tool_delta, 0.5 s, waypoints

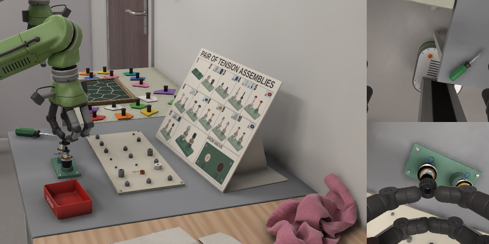R -257 504 1334, 5 100 5, -70 0 71, 12, tips 19 -13 131, 18 14 130, -18 6 130, -18 -6 130. L -401 386 1689, -1 100 0, 48 0 -88, 126, tips 18 74 147, 18 -74 147, -18 -74 147, -18 74 147. Base. Camera 587, 1 32 95, 100 -2 0

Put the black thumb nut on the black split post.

R501499505500500500488t500506497i500490495m500491495r500509495 L500500500500500501500 B500500500
